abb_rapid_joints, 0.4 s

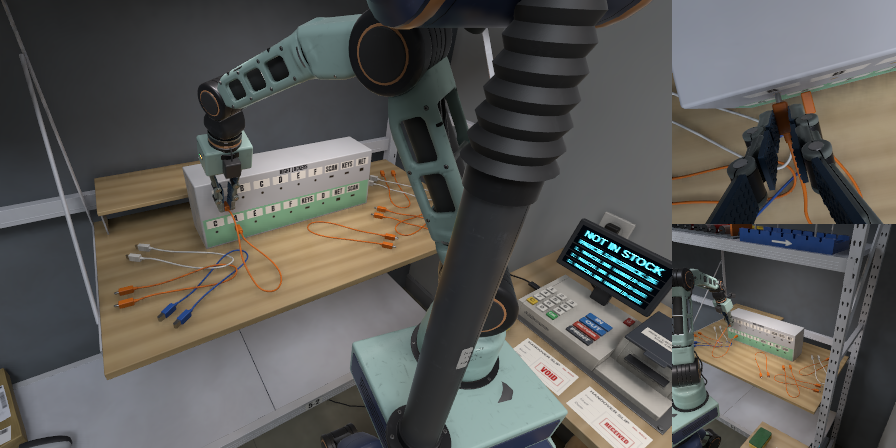R joints -59 21 -24 96 0 46 26, 494 332 142, 34 8 -94, 21 -98 -1, 12. Torso joints 325. Camera -280 349 583, 78 -29 -56, -33 -94 4
MoveAbsJ [-58.8,21.0,-23.7,96.3,0.0,45.9,25.8], vmax, fine, tool0;
g_MoveTo 11.8;
Set_torso [324.5];

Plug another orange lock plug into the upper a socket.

MoveAbsJ [-57.4,22.7,-23.4,94.0,0.9,46.4,24.6], vmax, fine, tool0;
g_MoveTo 0.0;
